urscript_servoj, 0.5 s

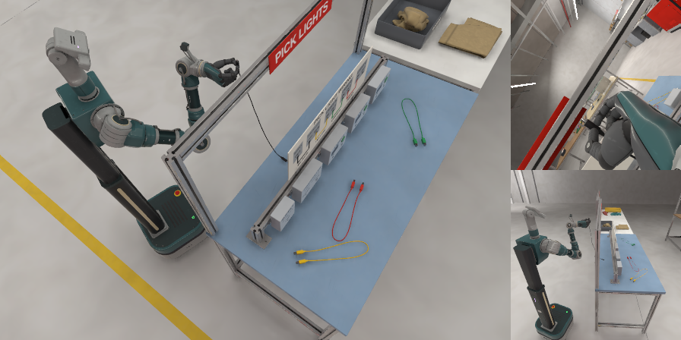R joints 47 11 -17 120 -61 -95 117, 557 -289 1401, 92 -38 11, -38 -92 0, 0, tips 20 35 107, 19 55 108, 6 45 63, -10 43 56, -22 42 51. Torso joints 797. Base. Camera 126 -1128 2252, 23 45 -86, 81 -57 -9
servoj([0.8153, 0.1923, -0.2910, 2.0897, -1.0633, -1.6543, 2.0437])
rq_move(254)
set_thumb([0.020, 0.035, 0.107])
set_index([0.019, 0.055, 0.108])
set_middle([0.006, 0.045, 0.063])
set_ring([-0.010, 0.043, 0.056])
set_little([-0.022, 0.042, 0.051])
set_torso([0.797])
set_base([0.000, 0.000, 0.0000])

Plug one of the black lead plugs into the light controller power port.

servoj([0.9247, 0.1663, -0.2754, 2.0582, -1.0489, -1.6648, 1.9611])
rq_move(255)
set_thumb([0.022, 0.050, 0.099])
set_index([0.021, 0.042, 0.100])
set_base([0.000, 0.000, -0.0001])
